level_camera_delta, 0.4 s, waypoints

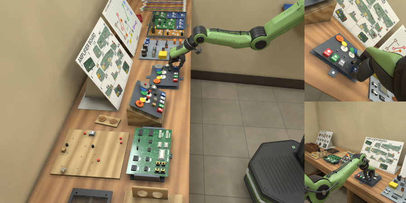R 107 853 1299, 1 99 14, -99 0 10, 7, tips 14 33 123, 15 65 125, 6 45 63, -10 43 56. Base. Camera 894, -1 64 77, 100 2 0

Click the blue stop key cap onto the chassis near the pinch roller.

R502497500500500500493t503508498i502490497m500500500r500500500 B500500500
